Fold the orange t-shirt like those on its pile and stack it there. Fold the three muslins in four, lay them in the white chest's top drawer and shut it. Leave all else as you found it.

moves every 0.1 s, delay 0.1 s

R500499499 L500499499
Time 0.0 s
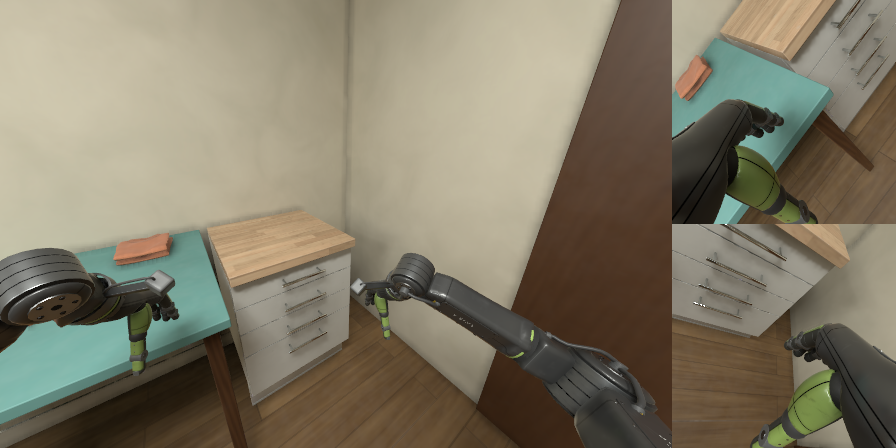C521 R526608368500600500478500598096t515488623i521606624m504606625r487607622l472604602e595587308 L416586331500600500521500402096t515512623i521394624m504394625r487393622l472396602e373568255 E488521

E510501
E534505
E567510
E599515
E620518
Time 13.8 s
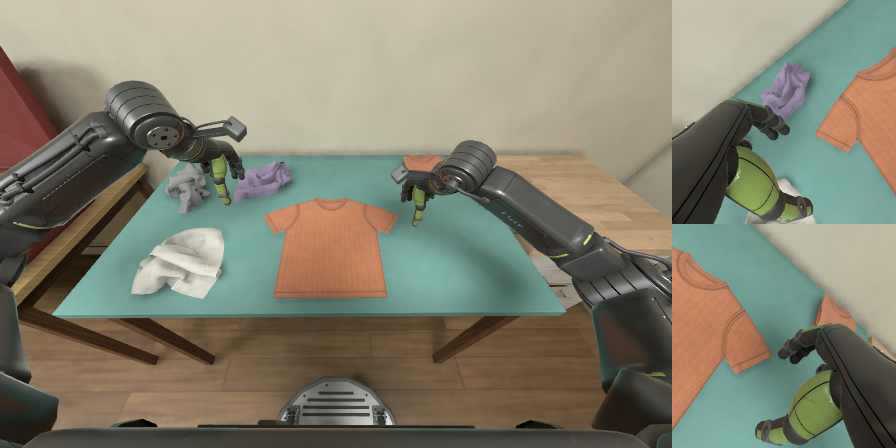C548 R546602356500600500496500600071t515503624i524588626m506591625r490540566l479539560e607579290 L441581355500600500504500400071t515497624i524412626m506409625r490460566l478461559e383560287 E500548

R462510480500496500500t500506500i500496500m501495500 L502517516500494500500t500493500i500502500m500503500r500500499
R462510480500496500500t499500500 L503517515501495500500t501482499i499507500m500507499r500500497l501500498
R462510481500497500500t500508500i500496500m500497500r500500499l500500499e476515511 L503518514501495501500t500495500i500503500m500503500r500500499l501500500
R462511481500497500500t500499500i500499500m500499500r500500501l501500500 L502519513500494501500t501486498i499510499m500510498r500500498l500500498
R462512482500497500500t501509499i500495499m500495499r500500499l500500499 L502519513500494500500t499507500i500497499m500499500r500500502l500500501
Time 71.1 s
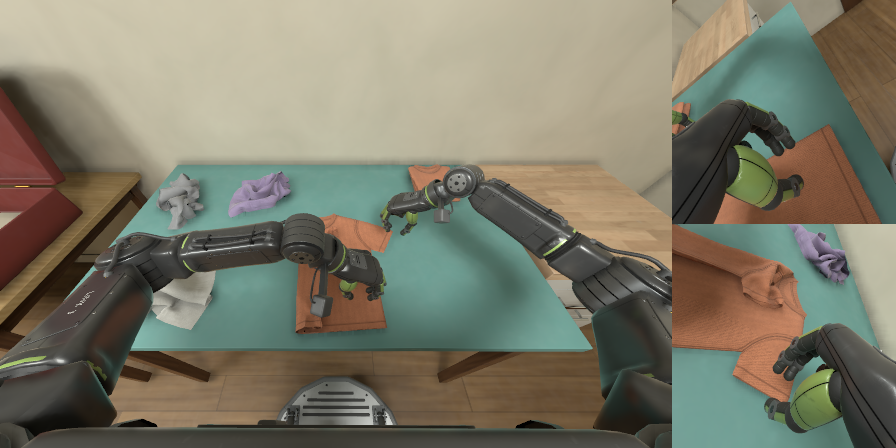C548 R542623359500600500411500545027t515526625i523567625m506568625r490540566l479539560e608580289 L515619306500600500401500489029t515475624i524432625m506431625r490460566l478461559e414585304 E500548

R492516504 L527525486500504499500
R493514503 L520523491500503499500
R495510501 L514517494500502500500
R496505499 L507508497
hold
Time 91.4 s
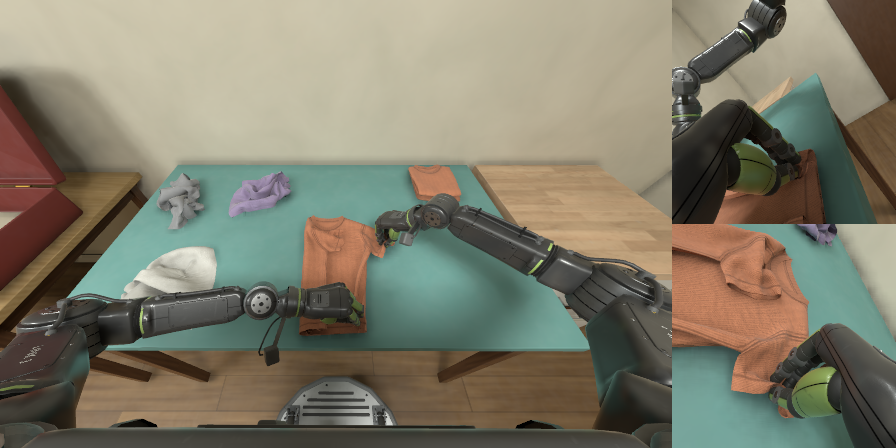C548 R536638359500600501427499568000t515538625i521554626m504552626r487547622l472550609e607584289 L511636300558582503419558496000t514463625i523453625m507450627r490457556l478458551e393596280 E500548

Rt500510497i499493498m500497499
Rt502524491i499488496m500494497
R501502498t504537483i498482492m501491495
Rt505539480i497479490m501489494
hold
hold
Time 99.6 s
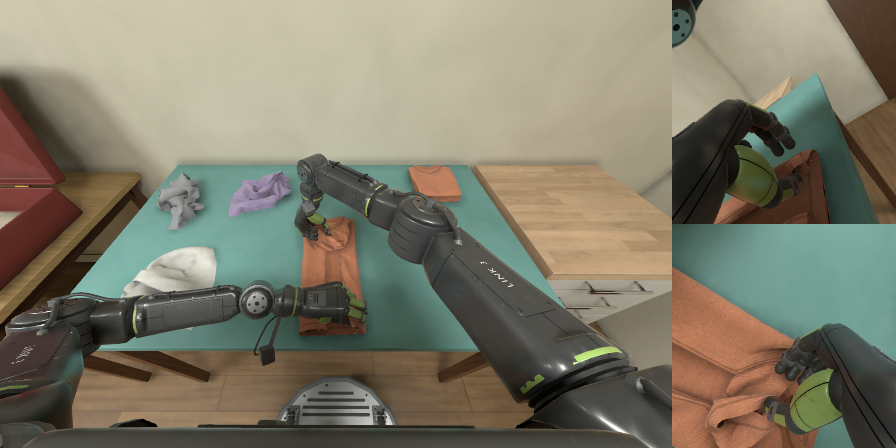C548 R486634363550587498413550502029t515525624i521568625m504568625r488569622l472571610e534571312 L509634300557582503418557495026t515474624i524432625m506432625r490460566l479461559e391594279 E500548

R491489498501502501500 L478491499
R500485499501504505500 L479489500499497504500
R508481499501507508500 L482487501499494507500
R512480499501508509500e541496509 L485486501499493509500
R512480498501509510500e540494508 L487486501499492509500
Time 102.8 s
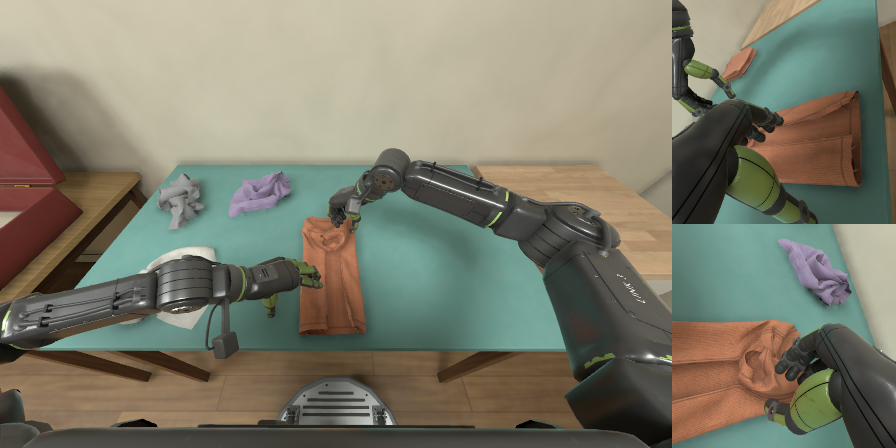C548 R505613354507600496419508559029t515525624i521568625m504568625r487569622l472571610e589570307 L477618305516598509416519449096t515512623i521394624m504394625r487399623l472400605e376578267 E500548

R505499488500498501500t500498500 L501500499500500501500t500485501i500513501m500512500l501505502
R508500483501497502500 L501501499499501502500t500487500i500511500m500512500r500511500l501505501
R509500478501496502500 L501501499499502502500t500488500i500512500m500512500r500511500l500505500
R510501477501496501500 L502501499499502502500t500488500i500511500m500512500r500511500l500515501
R509502477501496501500 L502501498499502503500t500488500i500511500m500512500r500511500
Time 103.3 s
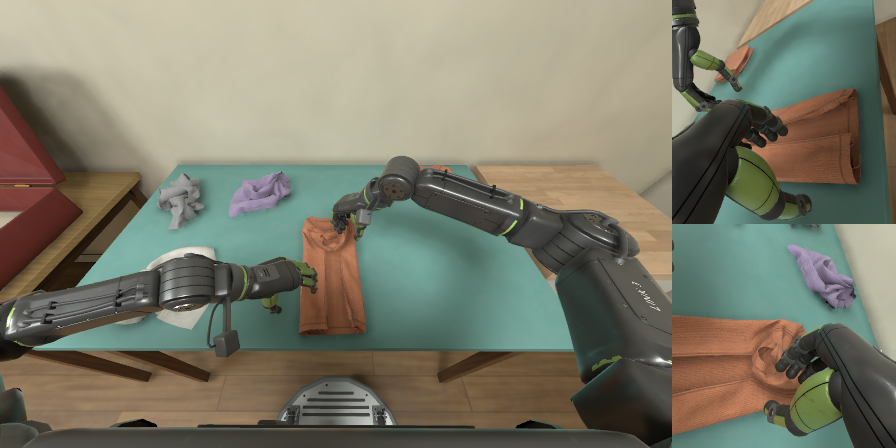C548 R508614347505600497417506555033t515523624i521571625m504571625r487572622l472574610e595571304 L477619305514599508415516450068t515495624i521413626m504411625r487411622l473416609e376578268 E500548

R508502477501496502500 L501502498499502503500t500489500i500512500m500512500r500512500l500505500
R507502477501497502500 L501502499499502502500t500491500i500505500m500511500r500510500l500502500
R507503477500497501500 L501503498499502502500t500498500i500505500m500505500r500506500
R506503478500496501500 L501503498499502502500t500497500i500503500m500503500r500503500
R505504478500496501500 L501503498500502502500
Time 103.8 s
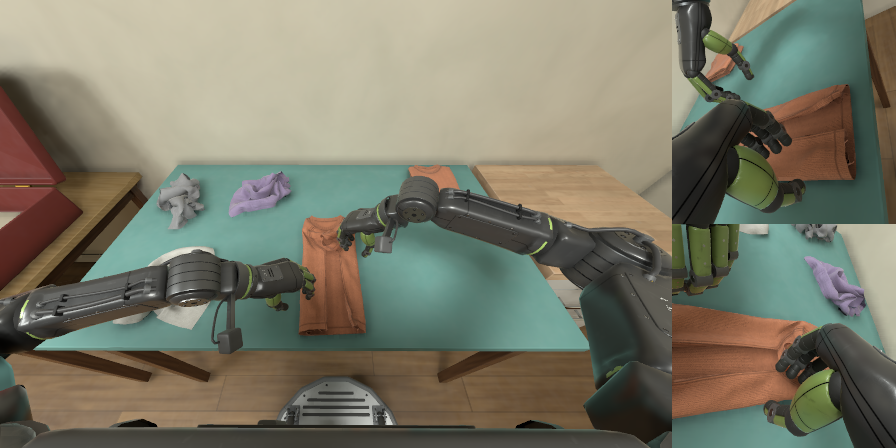C548 R512615336503600499413503550034t515523624i521571625m504571625r487572622l472574610e603573297 L477620305511599506413512453039t515480624i521426626m504427625r487426622l472426609e378579271 E500548

R505505478500497501500 L501503498500502502500t501489498i500507499m500503499
R504505479500497501500 L501503497499502502500t500496500i500503500m500501500
R504505479500497501500 L502503497499502502500t500501500i500499500
R503505478500497501500e507500492 L502504497499502502500t499504501
R502506478500497501500 L501504497499502501500
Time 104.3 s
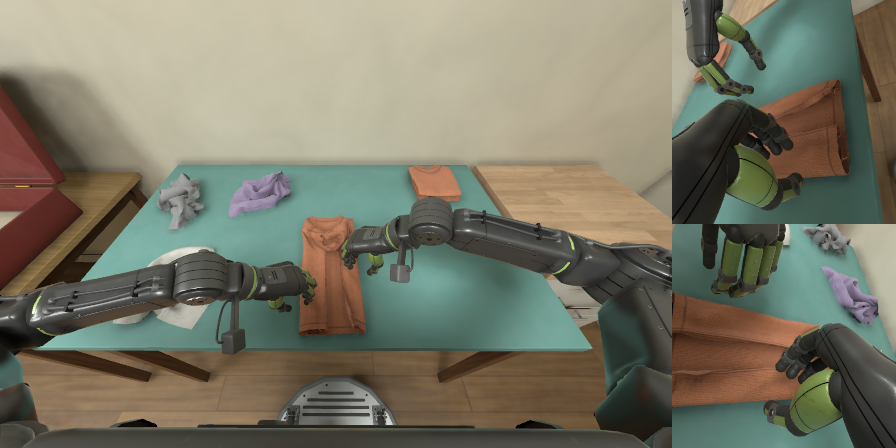C548 R514619323501600500410501544034t515523624i521571625m504571625r487572622l472574610e608575291 L478623304507600504410508456029t515475624i521431625m504429625r487428622l472426609e379580273 E500548

R501506479500497500500 L501504497499502501500t500501500
R500506479500497500500 L501504497499502502500
R500507479500497500500 L502504496500502502500
R500508479500498500500 L503505495500502502500
R500509480500498500500 L504506493499503502500
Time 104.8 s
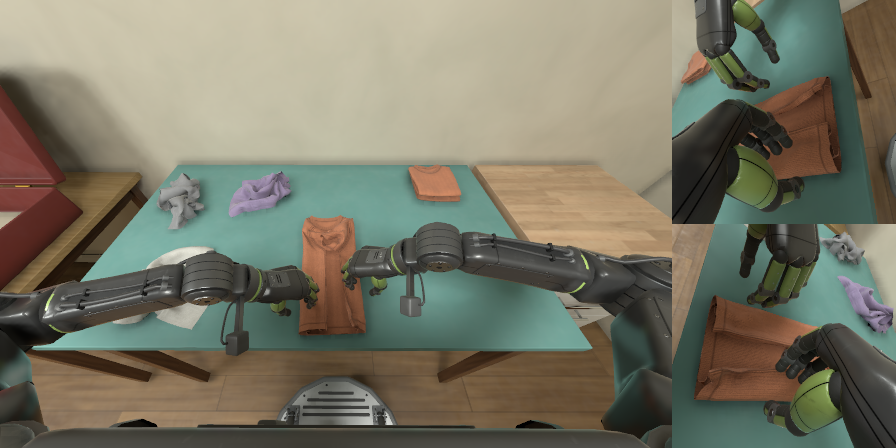C548 R515623312500600500408500538034t515523624i521571625m504571625r487572622l472574610e612577287 L478626303504600502409504460033t515477624i521429625m504429625r487428622l472426609e380581275 E500548

R499511480500498500500 L503506492
R499511480500498500500 L503506492500502501500
R498511480500498500500 L504506492500503501500
R498509484500498500500 L504505493499502501500
R499506489 L502503495499501501500
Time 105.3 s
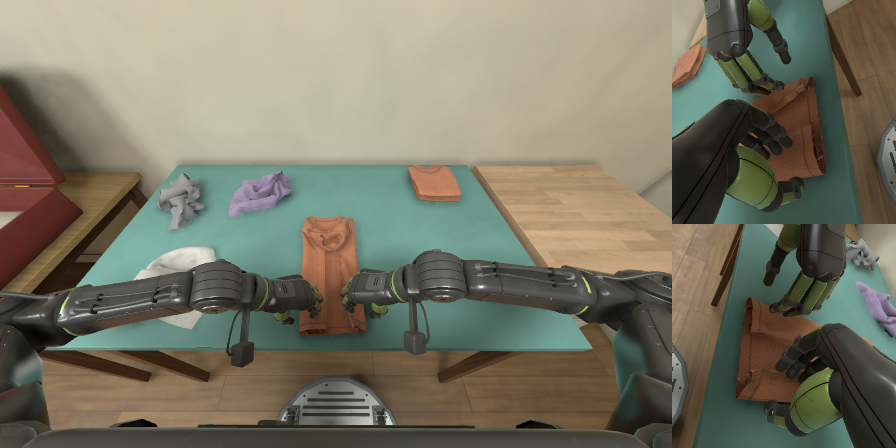C548 R514629301500600500406500535034t515523624i521571625m504571625r487572622l472574610e612581284 L480630299501600501407501464033t515478624i521429625m504429625r487428622l472426609e382584276 E500548

L501501498
R500500498
L500499499
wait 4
R499500500 L499499500
hold
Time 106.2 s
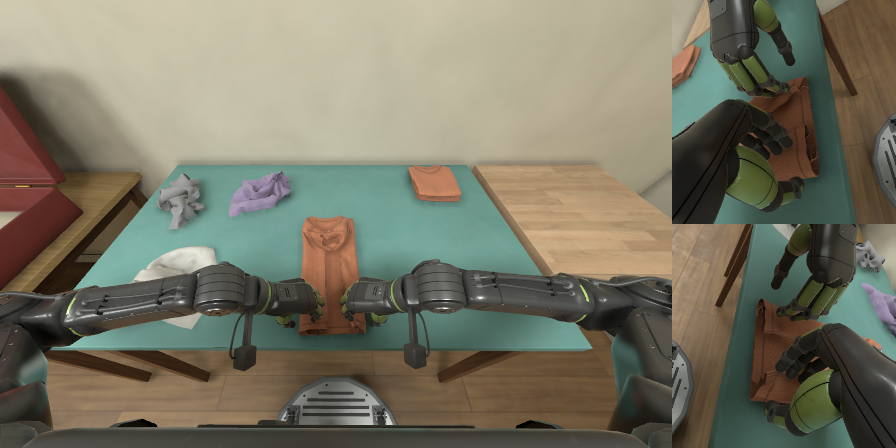C548 R514631298500600500406500534034t515523624i521571625m504571625r487572622l472574610e612583283 L481631298500600500406500465033t515478624i521429625m504429625r487428622l472426609e383585276 E500548

hold
hold
R500503499 L500503499
R500507499 L501508499
R500509499 L501509500
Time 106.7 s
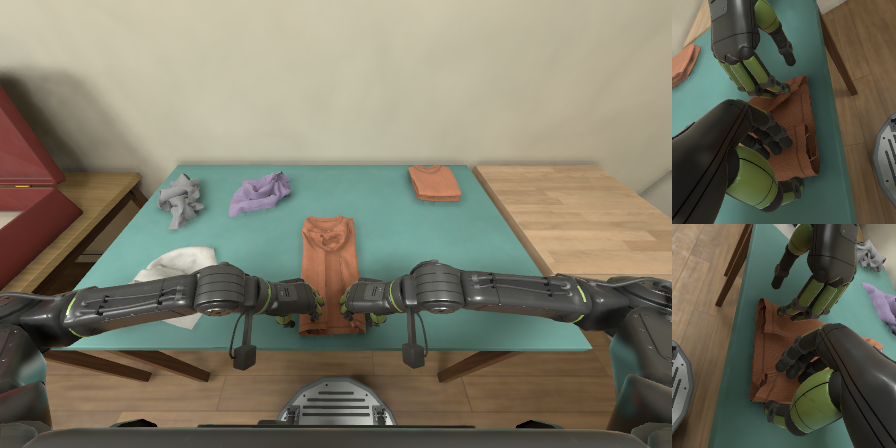C548 R514632299500600500406500534034t515523624i521571625m504571625r487572622l472574610e612583283 L480632298500600500406500465033t515478624i521429625m504429625r487428622l472426609e383585276 E500548

R500509500 L501509500
R499509500 L501509500501501501500
R499508499 L501508499e501501501
R500504499 L500504499
L500501500
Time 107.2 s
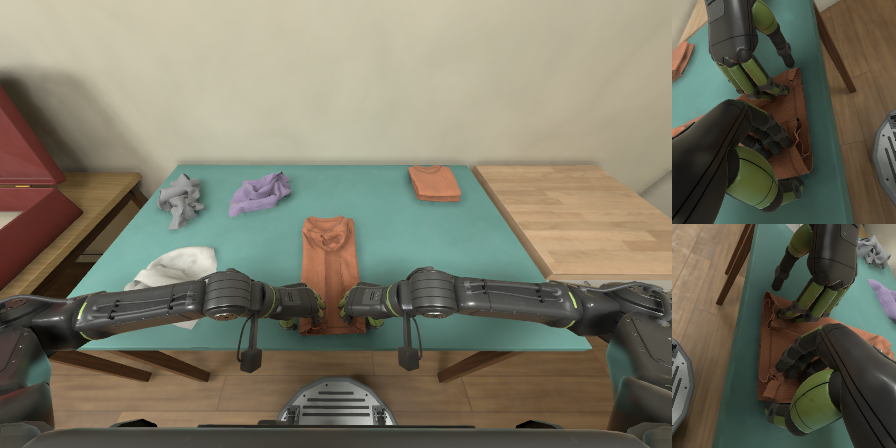C548 R513637299500600500406500534034t515523624i521571625m504571625r487572622l472574610e611586282 L481637298499600501406500466033t515478624i521429625m504429625r487428622l472426609e384587276 E500548

L500500499
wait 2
R500500499 L500500499
R500501499 L500501499
R500502499
R500502499
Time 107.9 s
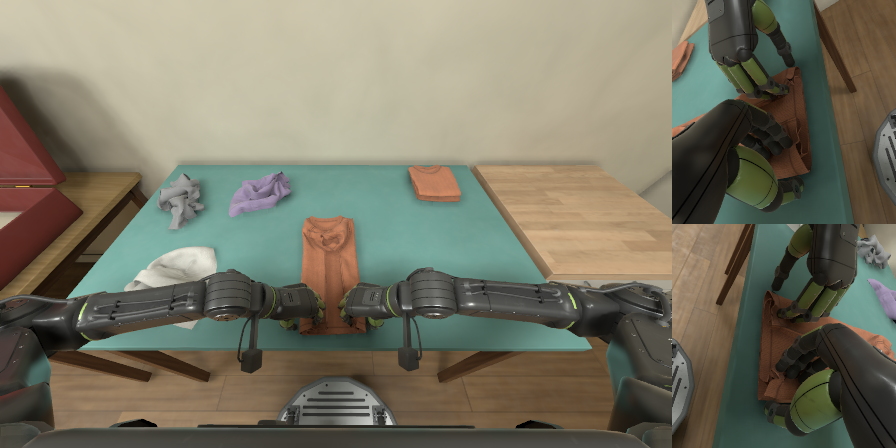C548 R513638299500600500406500534034t515523624i521571625m504571625r487572622l472574610e612586282 L481637298499600501406500466033t515478624i521429625m504429625r487428622l472426609e384587276 E500548

L500501499
R501501499
hold
Lm499499500
R500501499
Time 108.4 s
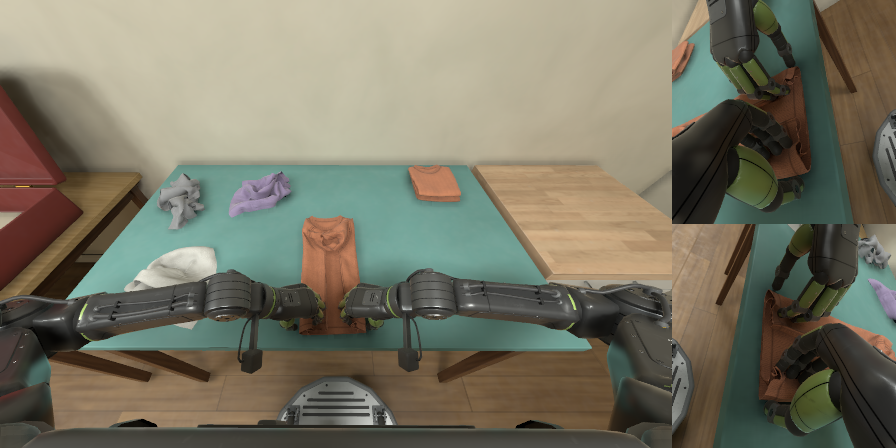C548 R513638299500600500406500534033t515523624i521571625m504571625r487572622l472574610e612586282 L481638298500600501406500466033t515478624i521429625m504429625r487428622l472426609e384587276 E500548

hold
Rm499500501
hold
Rt500505500i500496500m500496501r500494500l500496500 Lt500495500i500504500m500504500r500506500l500505500
R500501500m500495500 L500501500i500505500
Ri500496500m501495500r500494500l500496500 L501501500m500505500r500506500l500505500
R500501500t500504500i500496500m500495500r500494500l500495500 Lt500496500i500505500m500505500r500506500l500505500
R499501500i500496500m500495500r500494500l500495500 L501501500t500496500i500505500m500505500r500506500l500506500
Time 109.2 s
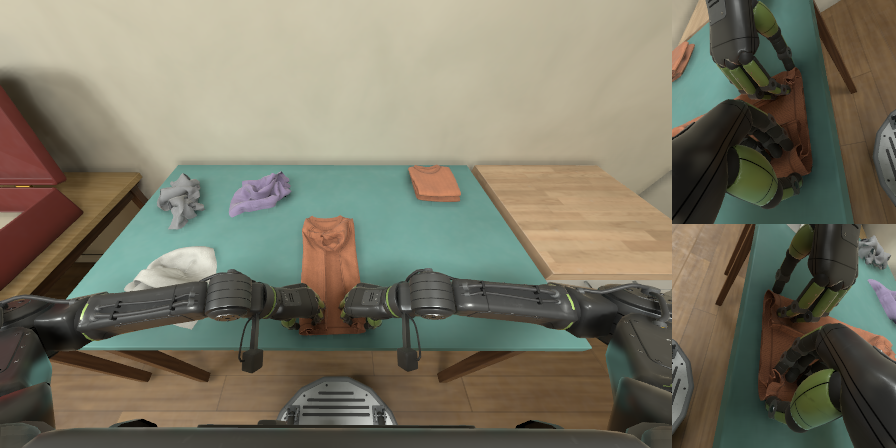C548 R513638299500600500406500534024t515527624i521567625m504566625r487566622l472570610e611587282 L481638299500600501406500466025t515473624i521433625m504433625r487434622l472432609e384587276 E500548

Rt500504500i500496500m500495500r500494500l500494500 Li500505500m500505500r500506500l500506500
R500501500t500504500i500495500m500495500r500494499l500494500 L500501500t500496500i500506500m500505500r500506500l501506500
R500502500t500504500i500495500m500495500r500494499l500494500 L501501500t500496500i500506500m500505500r500506500l501506500
R500502500t500504500i500495500m500495500r500494500l500494500 Lt500496500i500506500m500505500r500506499l500506500
R500501500t500504500i500495500m500495500r500495500l501494500 Lt500496500i500506500m500505500r500506499l500506500
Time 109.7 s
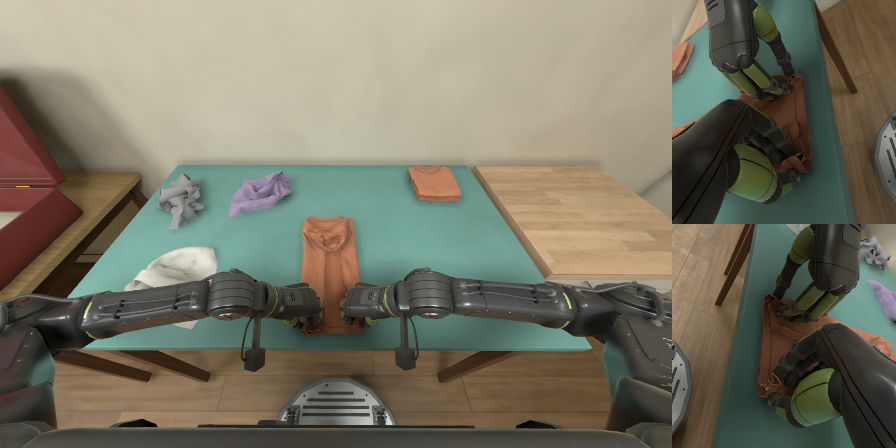C548 R512638299500600500406500534013t515533624i521561625m504560625r487556621l472561610e611587282 L482638299500600501406500466012t515467624i521440626m504441625r487444622l473441609e385588277 E500548

R500501500t500504500i500494500m500495500r500495500l501494500 L501501499t500496500i500507499m500505500r500506500l500506500
Rt500505500i500494500m500494500r500494500l500494500 Lt500495500i500507499m500505500r500505500l500506500
R501502499t500506500i500493500m500494500r500495500l500494499 Lt500495500i500507499m500505500r500505500l500506500
Rt500507499i500492499m500494499r500496500l500495499 L500501499t500494500i500506500m500506500
R501502499t500508499i500491498m500499499 Lt500494500i500506499m500506500
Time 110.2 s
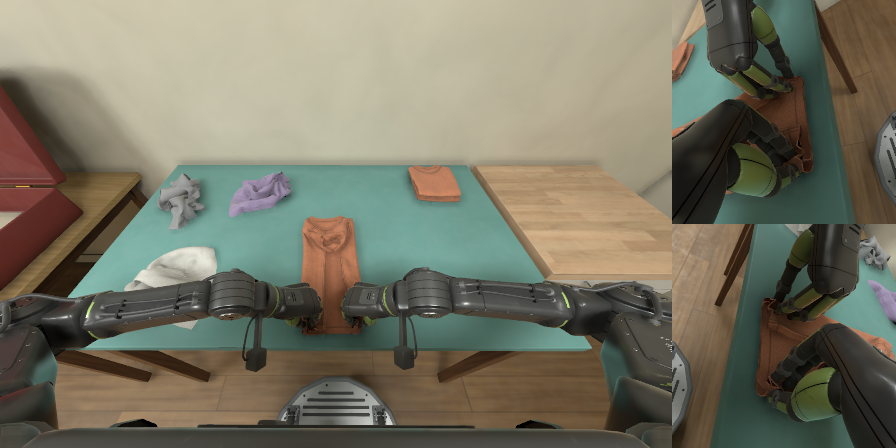C548 R512638300500600500406499534005t515535625i521556627m504555626r487549622l472552609e610587283 L482638299500600501406500466001t515463625i521447626m504447626r487452622l472450610e385588277 E500548

Rt500507498i500494498m501497499l500498500 Lt500492499i500506498m501506499
Rt501514496i499492497m501495498 Lt500492498i500504499m501503499
Rt502520493i498489496m501493498 L499502499t501484495i499508497m501505497
Rt502521492i498488495m500493497 Lt502478492i499511496m501506497
Lt502477491i499512495m500507496
R501499499 L499499499
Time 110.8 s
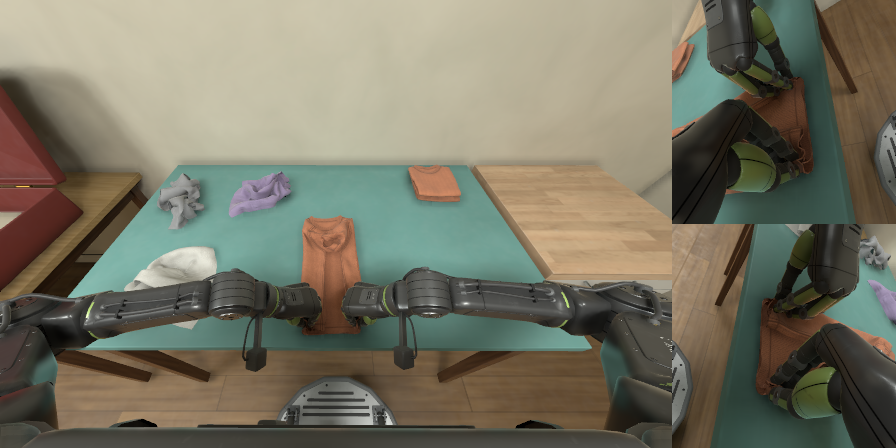C548 R512638300500600500406500534000t515538625i520552626m504553626r487547622l472549609e610587283 L482638299500600501406500466000t516462626i522448626m504450626r487453622l472451610e385588277 E500548

R502494500 L498494500499500500500
R502488502 L498488501m501506497
R501483503 L498483503
R501480505500499500500 L498481505
R500480507 L498481506
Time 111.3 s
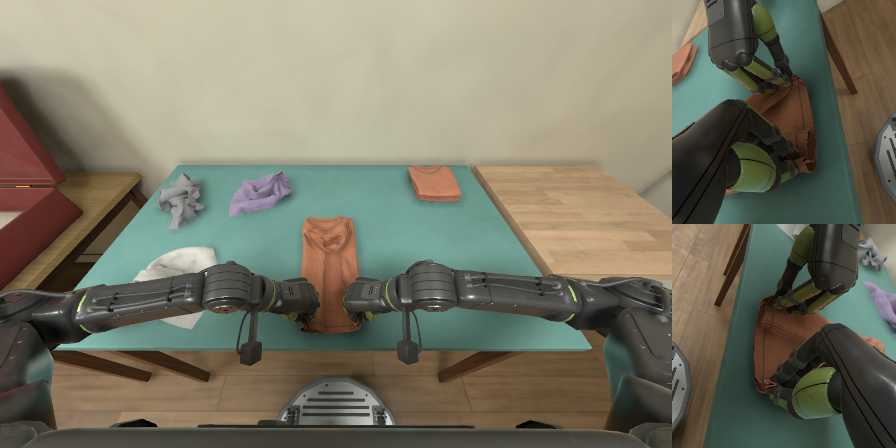C548 R512633300500600500406500534000t515539625i520553626m504552625r487547622l472549609e611585284 L481632300500600500406500466000t516460625i523448626m503451625r487453622l472451610e384586277 E500548

R500482509 L499482508499500500500
R500484511 L499483511
R500486511 L499486512
R500489509 L500490510
R500493506 L500493506
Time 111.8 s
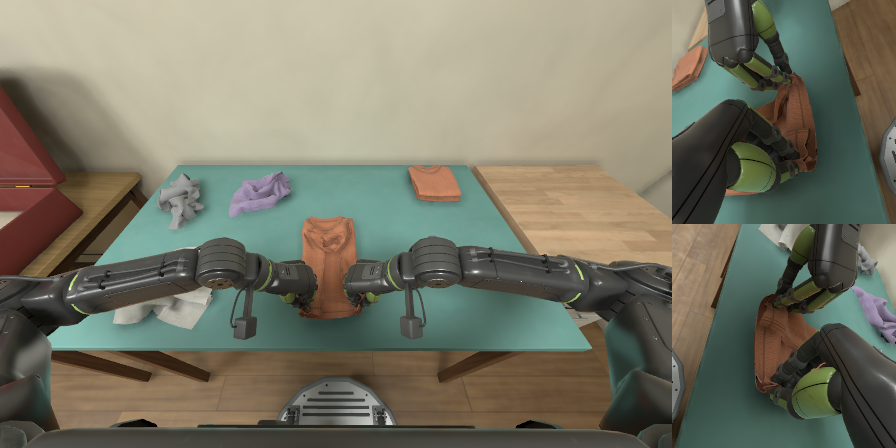C548 R513624306500600500406500533000t515539625i520553626m504552625r487547622l472549609e610579287 L481624306500600499406499466000t516460625i523448626m504451625r487453622l472451610e384581281 E500548

hold
hold
hold
hold
R500494503 L500494503500500499500
R501488508499500500500 L500488508
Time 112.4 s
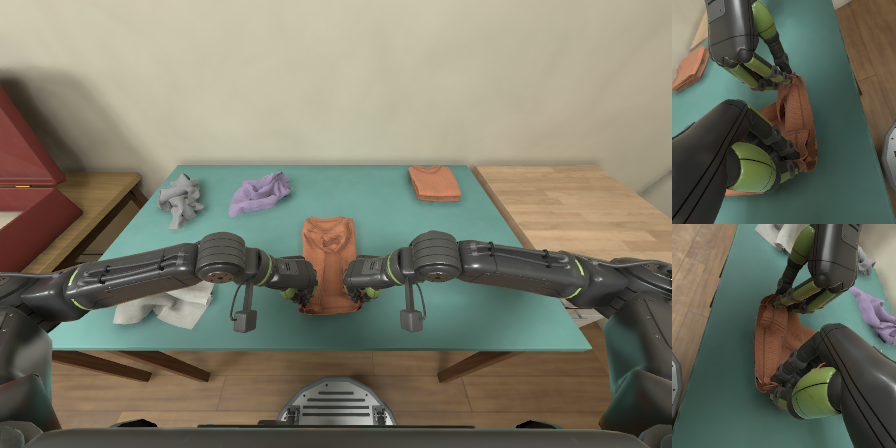C548 R512623307500600500406500533000t515539625i520553626m504552625r487547622l472549609e610578288 L481623307500600499406500466000t516460625i523448626m504451625r487453622l472451610e384580282 E500548

R501483513498499500500 L499483514499500499500
R501481517497499501500 L499481517497501499500
R500481520497499502500 L499481520497502499500
R500483521497498501500 L499483521497502499500
R501485522496497501500 L499486522496502499500
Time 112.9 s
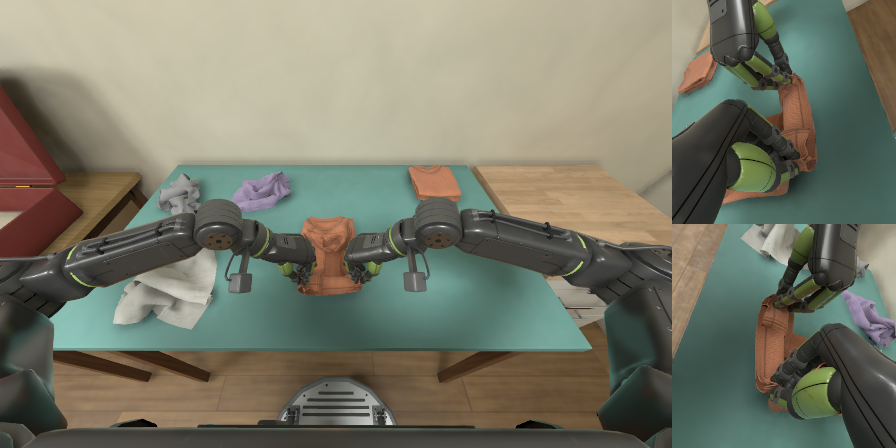C548 R513614316499600495405500532000t515539625i520553626m504552625r487547622l472549609e609574291 L480614316502600495405500468000t516460625i523448626m504451625r487453622l472451610e385576285 E500548

R500488523495497502500 L499488523495503498500
R500490525495497502500 L499489525495504498500
R500491524495497501500 L498491525495504499500
R500493520496497501500 L498494520496503499500
R499496514498498501500 L499496513497502499500
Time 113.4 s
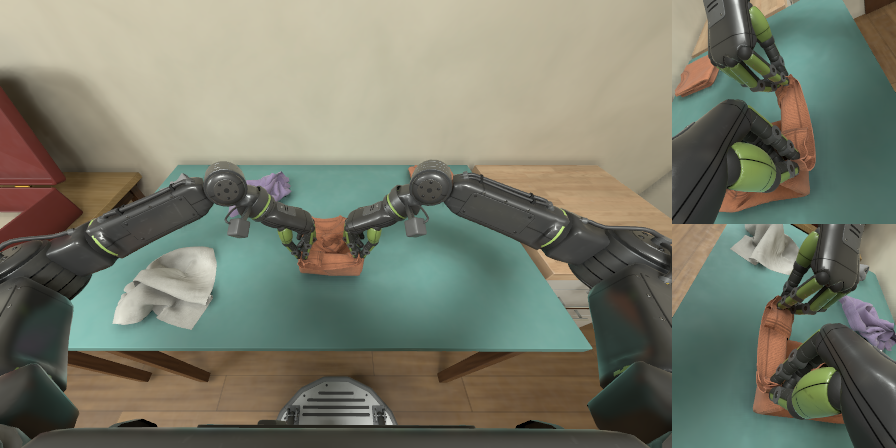C548 R512608329497599485403500526000t515539625i520553626m504552625r487547622l472549609e604571296 L479608329504599485403500474000t516460625i523448626m504451625r487453622l472451610e390574291 E500548

R500498506499499500500 L499498506
L500499501
hold
hold
hold
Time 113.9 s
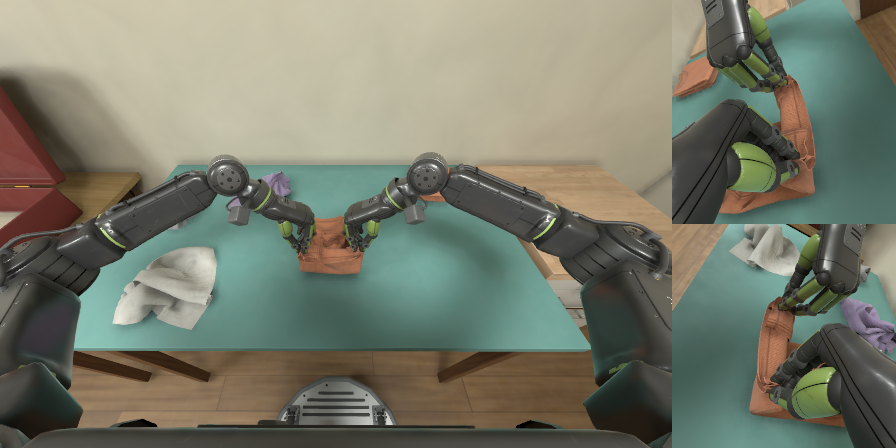C548 R512607332497599484403501524000t515539625i520553626m504552625r487547622l472549609e602571298 L479608332505599483403500475000t516460625i523448626m504451625r487453622l472451610e392574293 E500548

B505500500
B516500500
B528500501
B536500501
B538500501
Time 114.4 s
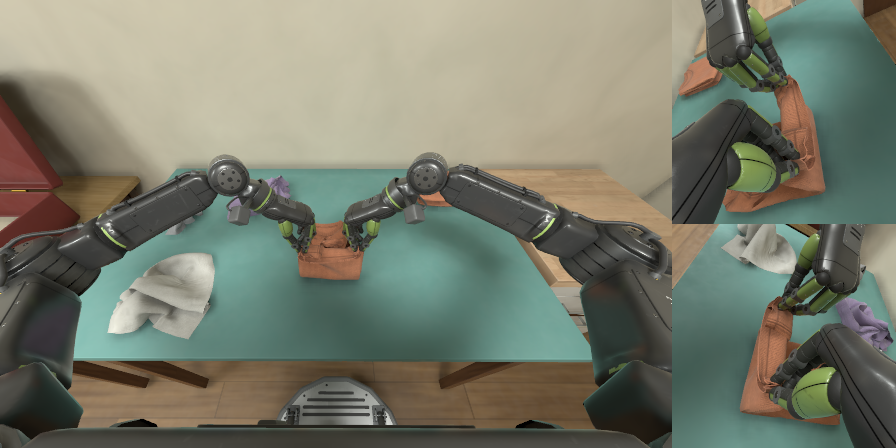C548 R513607333497599484403501524000t515539625i520553626m504552625r487547622l472549609e602571298 L479607332505599484403500475000t516460625i523448626m504451625r487453622l472451610e393574293 E500548

B532500501
B519500501
hold
hold
hold
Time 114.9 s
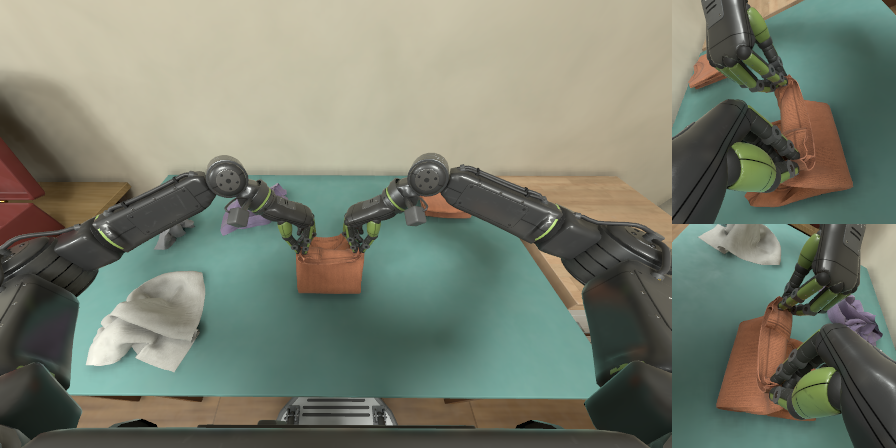C548 R512607330497599483403501524000t515539625i520553626m504552625r487547622l472549609e602571296 L479608330505598483403500475000t516460625i523448626m504451625r487453622l472451610e392574291 E500548

hold
hold
hold
hold
hold
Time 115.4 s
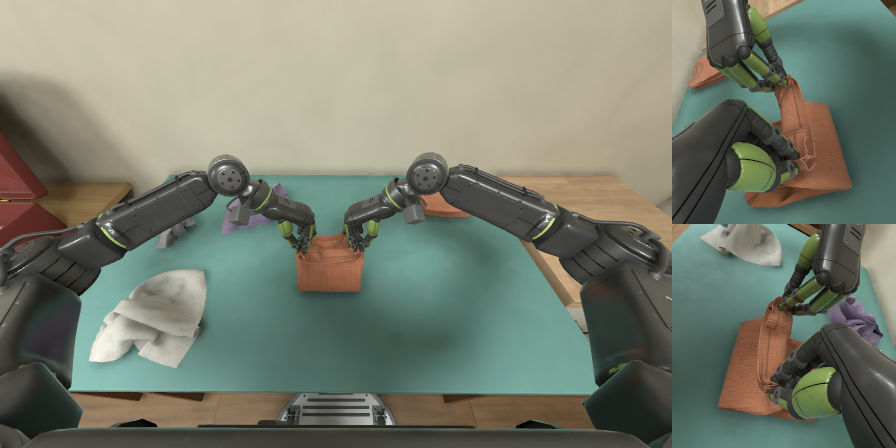C548 R512608332497599483403501524000t515539625i520553626m504552625r487547622l472549609e602571298 L479608332505598483403500475000t516460625i523448626m504451625r487453622l472451610e393574293 E500548

hold
hold
R500501504499499500500 L500501504499501500500
R500504510497499501500 L500503510498502499500
R499506514496498501500 L499506514496502499500
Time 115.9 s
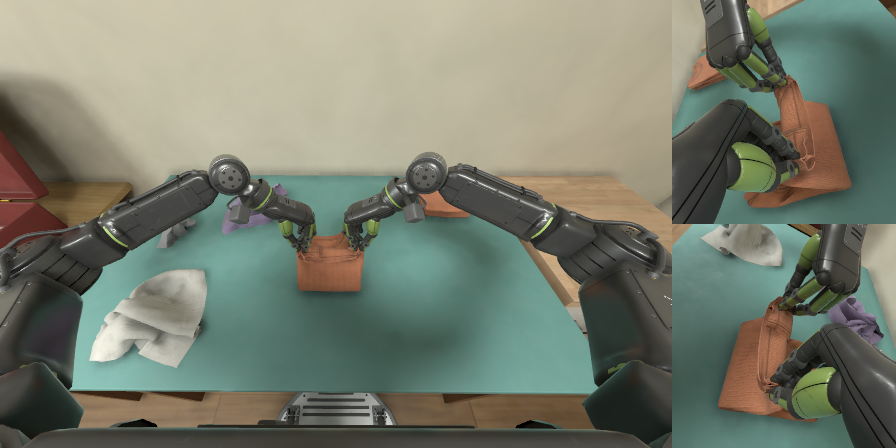C548 R512608333497598482403501524000t515539625i520553626m504552625r487547622l472549609e601571299 L479608333505598482403500476000t516460625i523448626m504451625r487453622l472451610e393574294 E500548

R499507517496497501500 L499507516495503499500
R500508518496497502500 L499508518496503499500
R500509517496498502500 L499509517496502500500
R500510516496498501500 L500510516496502500500
R499510515496498501500 L500510516496502499500
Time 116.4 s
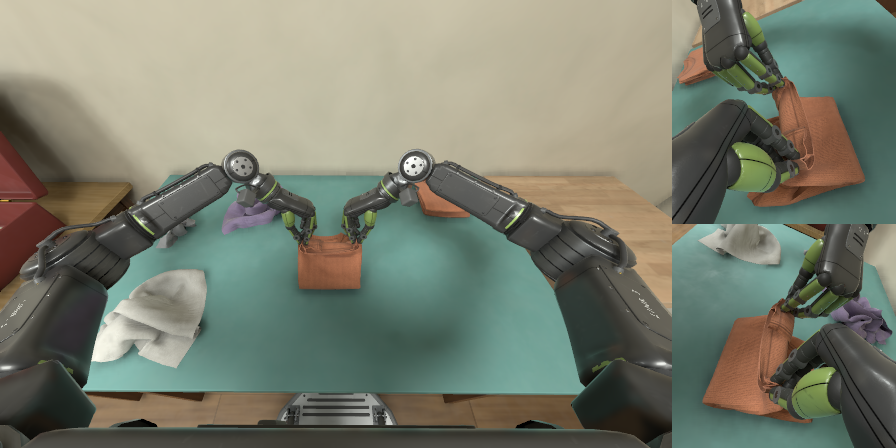C548 R512613343495596474402500519000t515539625i520553626m504552625r487547622l472549609e595574302 L479613342505596474402500480000t516460625i523448626m504451625r487453622l472451610e400577298 E500548

R499511515496498500500 L499511515496502499500
R500512515496499500500 L499511514497502500500
R500512514497499501500i500487495 L499512513497502500500
R500512513497499501500 L500513513496501499500
R499514513496499500500 L500514513496501499500
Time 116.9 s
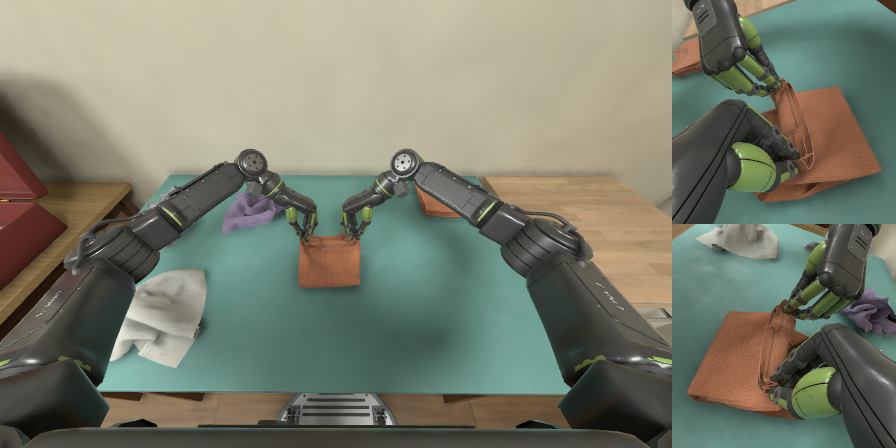C548 R512620351494594466401500516000t515539625i521553626m504552625r487547622l472549609e585577306 L478620351505594466401500484000t516460625i523448626m504451625r487453622l472451610e409579303 E500548

R499515512496499500500 L499514513497501500500
R499515512497499501500 L499515513497501500500
R500515511497499501500 L500515511497501500500
R500512508498499500500 L500512507498501500500
R500508505499499500500 L500508504499500500500
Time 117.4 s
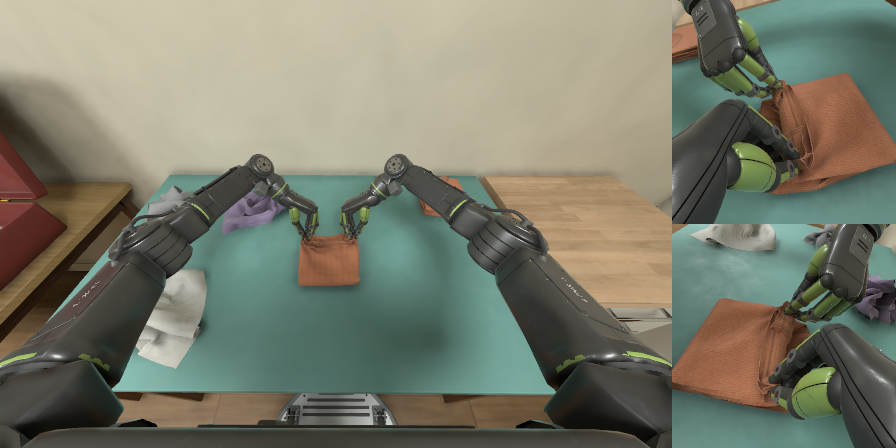C548 R511628358494591459401500514000t514540625i523552626m504552625r487547622l472549609e572579310 L478628358506591459401500486000t516460625i523448626m504451625r487453622l472451610e421580307 E500548

L500503501499500500500
L500500500
hold
hold
hold
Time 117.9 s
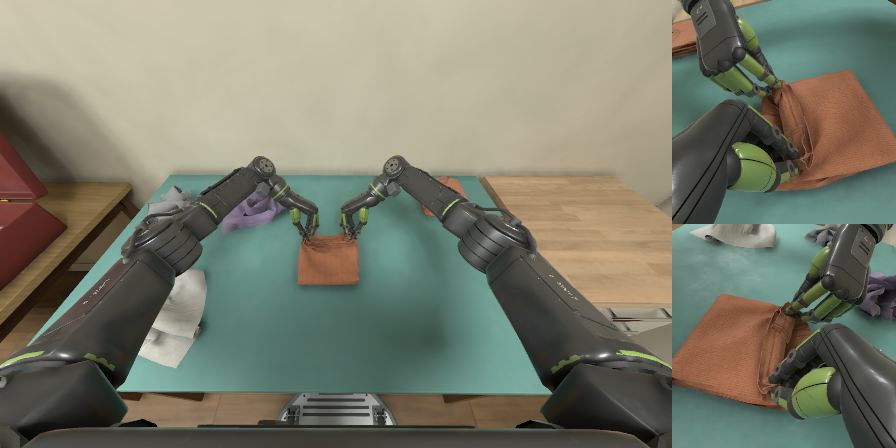C548 R511630359494591459401500514000t514540625i523552626m504552625r487547622l472549609e568579311 L478630359506591458401500486000t516460625i523448626m504451625r487453622l472451610e425580309 E500548

hold
L500499498
hold
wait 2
R501493494 L500493495
R501487491 L500487491
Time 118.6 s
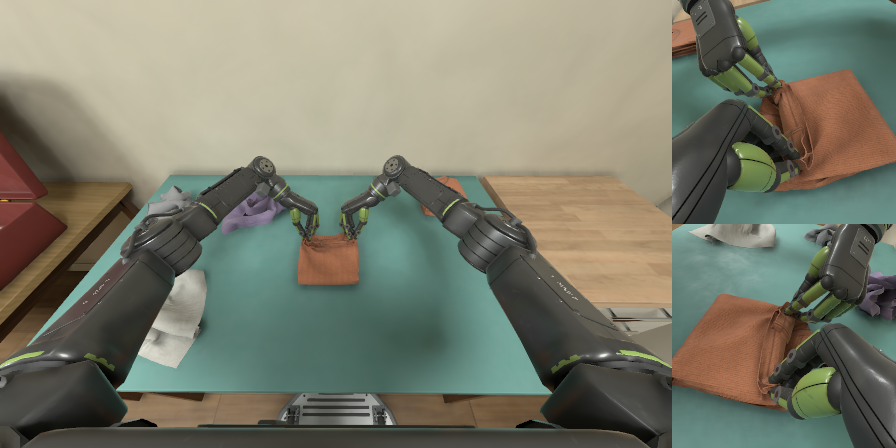C548 R511630359494591459401500514000t514540625i523552626m504552625r487547622l472549609e568579311 L478630359506591458401500486000t516460625i523448626m504451625r487453622l472451610e425580309 E500548

R500482487499501500500 L500482487
R500479484e519494497 L500478484e481494496
R501479482 L500478482
R501480481 L501480481
R500482480 L501482480
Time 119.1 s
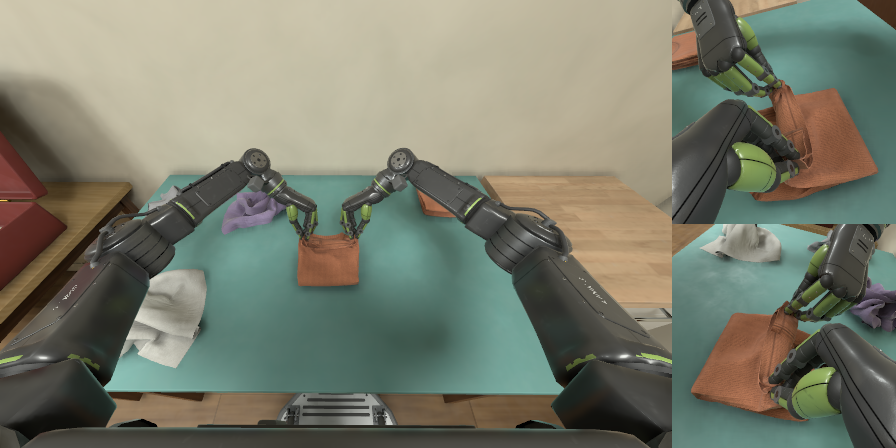C548 R512620351494591458401500515000t514540624i523552626m504552625r487547622l472549609e579577309 L478620351506591459401500486000t516460625i523448626m504451625r487453622l472451610e414578306 E500548

R500484479 L500483480
R501485478 L500484479
R501485477500500500500 L501485477
R500486476 L501487476
R500488476 L501488476
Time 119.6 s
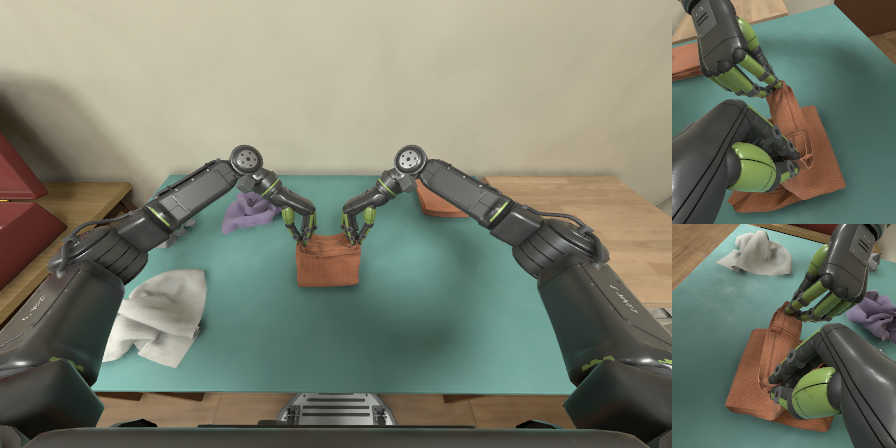C548 R512611340494591458401500515000t514540624i523552626m504552625r487547622l472549609e589576305 L478611339506591458401500486000t516460625i523448626m504451625r487453622l472451610e405578301 E500548

R500491480e511496495 L500491480
R500494486 L500494486
R500497493 L500497493
L500499497
hold
